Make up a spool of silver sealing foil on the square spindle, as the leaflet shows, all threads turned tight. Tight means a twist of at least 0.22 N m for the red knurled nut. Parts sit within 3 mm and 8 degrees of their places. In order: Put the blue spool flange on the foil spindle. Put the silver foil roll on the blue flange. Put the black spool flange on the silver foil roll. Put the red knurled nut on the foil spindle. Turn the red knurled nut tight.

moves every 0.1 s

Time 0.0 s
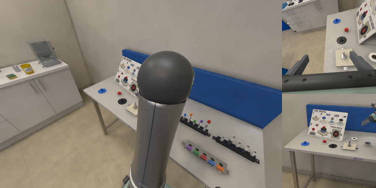C537 R503605389428558539558519579110e512529293

hold
B505500500
B516500500
B531500500
B544500500
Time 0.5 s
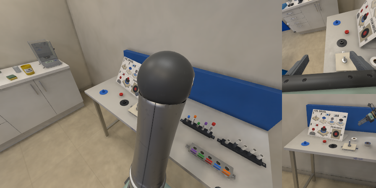C537 R503605389428558539558518579110e514529292

B552500499
B555500499
B553501500
B545501500
B533500500
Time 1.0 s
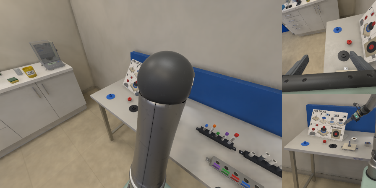C537 R503605389428558539558519579110e514529292

B518500500
hold
hold
hold
hold
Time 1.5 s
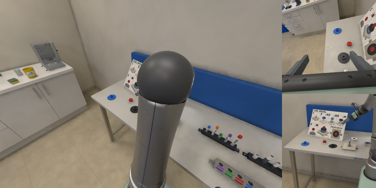C537 R503605389428558539558519579110e512529293

hold
R495503504500500499500
R490506509499501498500
R483510516499501497500
R476514521498502495500
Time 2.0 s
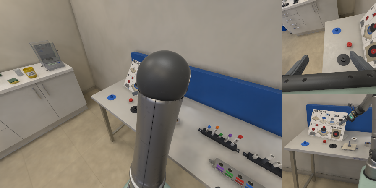C537 R497609395431561539559517578110e512529296

R469518527498502493500
R464520531498502493500
R462522533497503493500
R462522533497503492500
R462522533498503492500
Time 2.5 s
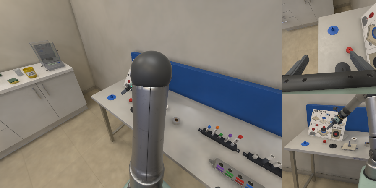C537 R477620412442572538565513575110e507533309

R462522534498503492500
R462522533498503492500
R462522533498503493500
R462521534498503493500
R463521534498503492500
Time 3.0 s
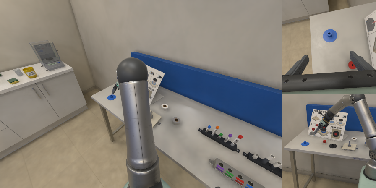C537 R455632431455581537570507571110e495543327

R463521532498503492500
R464521531498503493500
R469518528498503494500
R475515523499502495500
R483510516499501496500
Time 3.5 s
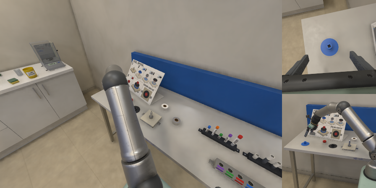C537 R438642446467588535573501568110e477560341

R489506510
R495503505500501499500
hold
hold
hold
hold
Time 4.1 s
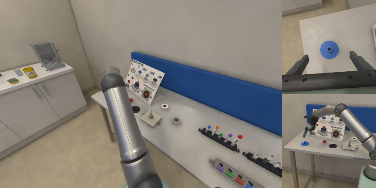C537 R436644448468588535574500567110e473564343

R498505502500500500490
R496512504500500500468
R494521507
R493526508500500500484
R493528508
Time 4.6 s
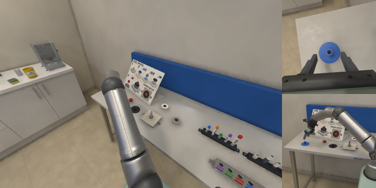C537 R433654451468588534574500567063e472570347

R493527508
R495524506
R496521504
R497516502
R498513501501500500497
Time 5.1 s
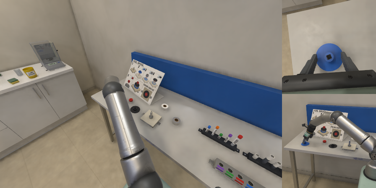C537 R431665453468588535574500567063e470579352

R499507501
hold
hold
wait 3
R500500500500500500460
R500500500500500500460
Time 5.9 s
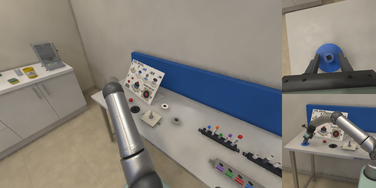C537 R431666453468588535574500567033e469579352

R500500500500500500460
R500500500500500500476
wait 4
R502493498
R505484496
R508473494
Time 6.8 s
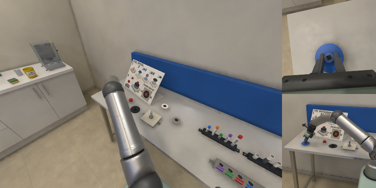C537 R431664453468588535574500567024e470577351

R511465492499501500500
R516459488
R522459485500501500500e515466481
R529466479500502500500e519464478
R535477474
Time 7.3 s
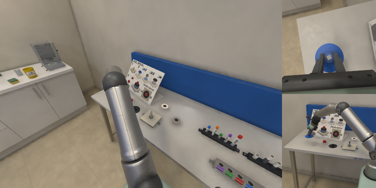C537 R442643445469588536576500565024e477559340

R539489471499502500500
R541497471499503500500
R542500470
R542500469500502499500
R542501470500503499500
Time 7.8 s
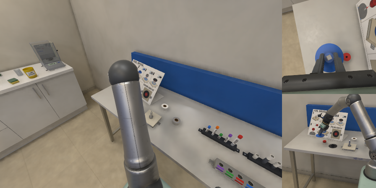C537 R465640428471588537578500562024e489544327

R542501470
R542500470499502500500
R542500469
R541501469500502500500
R542501470500503500500
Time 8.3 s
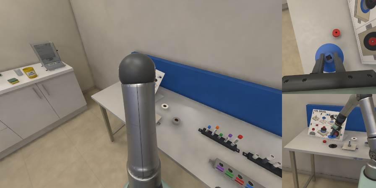C537 R489640411472588539581500559024e500536315

R542500470
R541500470499502500500
R541501470499503500500
R540501471
R534502476500501500500
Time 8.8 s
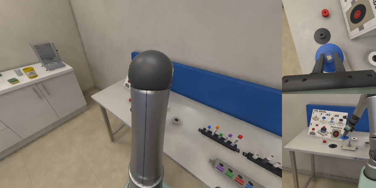C537 R512640394474588539583500555024e507531304

R526504481500502500500
R516507488
R509509494
R503507498
hold
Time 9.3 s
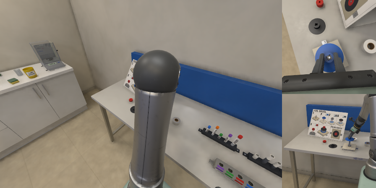C537 R520643388474588540584500554024e510531303

R500500500
hold
hold
R500500500500502500500
R500501501499506499500
R500502501499507499500
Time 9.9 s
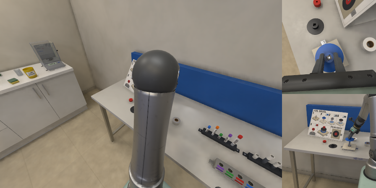C537 R520644388477589540587500549024e509531302

R500503500500504500500
R501504500500502500500
R500506500
R500506500
R501505499
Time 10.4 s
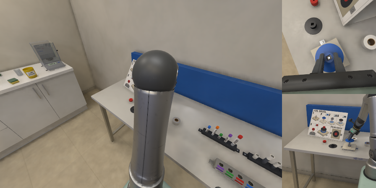C537 R520647388479589541589500547024e509531304

R500505499
R499505500
R500505500
R500505500
R500505500
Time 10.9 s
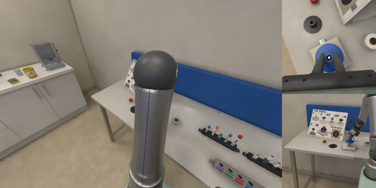C537 R520649388479589541588500547024e510532306

R500505500
R500505500
R500505500
R500505500
R500505500e505501503
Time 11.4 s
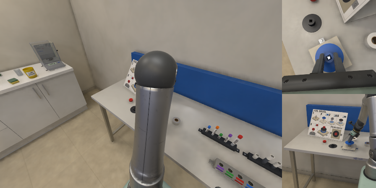C537 R520652388479589541588500547024e510533308

R500505500
R500505500
R500505500
R500505500
R500505500
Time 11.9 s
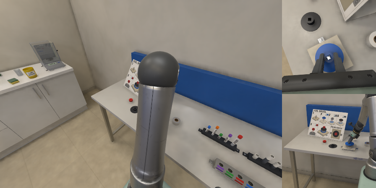C537 R520655388479589541589500547024e512534310

R500505500
R500505500
R500505500
R500505500
R500505500
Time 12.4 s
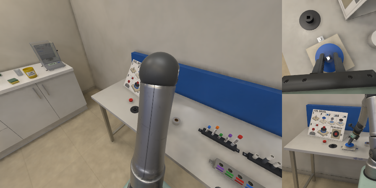C537 R520658388478589541588500547024e513535312

R500503500
hold
R500501500
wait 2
R500501500500500500513
hold
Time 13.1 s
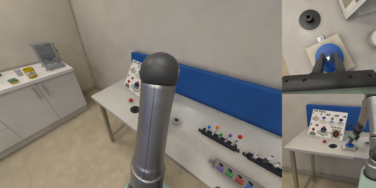C537 R520659388478589541588500547036e513535313

hold
hold
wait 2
R501493499500500500513
R502484499500500500540
R504473499500500500529
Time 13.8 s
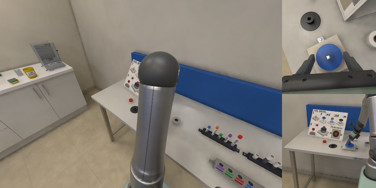C537 R521654388478589541588500547079e512534310

R508467498499501500520
R521471493499506500500
R536480488498511500505
R548492485497514499500
R554500483497516499504
